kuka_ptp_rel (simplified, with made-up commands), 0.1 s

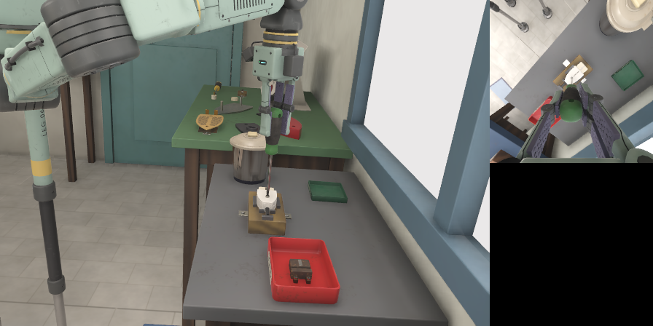R joints 36 108 -75 100 -70 100 -85, 681 145 914, 0 0 -100, 44 90 0, 28. Torso joints 546. Base. Camera 879 -623 1123, -29 89 -35, 94 33 6

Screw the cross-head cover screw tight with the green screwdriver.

PTP_REL {A1 0.27, A2 1.31, A3 -1.07, A4 0.05, A5 1.03, A6 -1.28, A7 11.36}
GRIP(18.4)
